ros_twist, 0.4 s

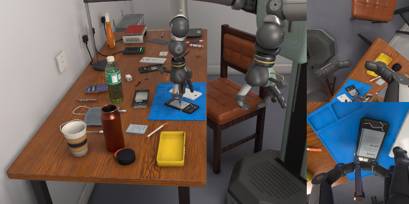R 515 -137 67, -1 1 -100, -77 -64 0, 5, tips 0 -13 129, 23 81 144, 0 10 131, -23 81 144. L 473 287 217, 18 1 -98, 98 -2 18, 26, tips 0 23 129, 23 -102 129, 0 -21 131, -23 -102 129. Base. Camera 1066 996 770, -30 -81 -49, -92 39 -8

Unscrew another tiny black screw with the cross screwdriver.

right_twist: {linear: {x: 0.002, y: 0.010, z: -0.001}, angular: {x: 0.00, y: 0.00, z: -2.23}}
right_gripper: {position: 0.000}
right_thumb: {thumb_x: 0.000, thumb_y: 0.000, thumb_z: 0.000}
right_index: {index_x: 0.000, index_y: 0.000, index_z: 0.000}
right_middle: {middle_x: 0.000, middle_y: 0.000, middle_z: 0.000}
right_ring: {ring_x: 0.000, ring_y: 0.000, ring_z: 0.000}
left_twist: {linear: {x: 0.000, y: 0.000, z: 0.000}, angular: {x: 0.00, y: 0.00, z: 0.00}}
left_gripper: {position: 0.027}
left_thumb: {thumb_x: 0.000, thumb_y: 0.000, thumb_z: 0.000}
left_index: {index_x: 0.000, index_y: 0.000, index_z: 0.000}
left_middle: {middle_x: 0.000, middle_y: 0.000, middle_z: 0.000}
left_ring: {ring_x: 0.000, ring_y: 0.000, ring_z: 0.000}
cmd_vel: {linear: {x: 0.000, y: 0.000}, angular: {z: 0.000}}
